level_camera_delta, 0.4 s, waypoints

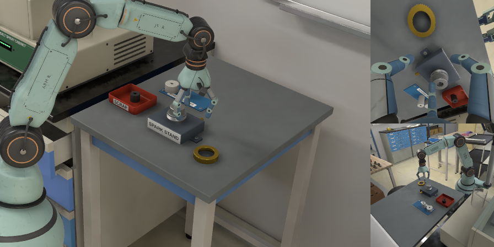R 78 947 1578, -1 100 0, -96 -1 27, 83, tips 0 -50 147, 43 25 146, -43 25 147. Base. Camera 1058, 3 53 85, 100 -6 0

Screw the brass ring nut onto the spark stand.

R543538430499500500501t500499500i500500500m500500500 B500500500
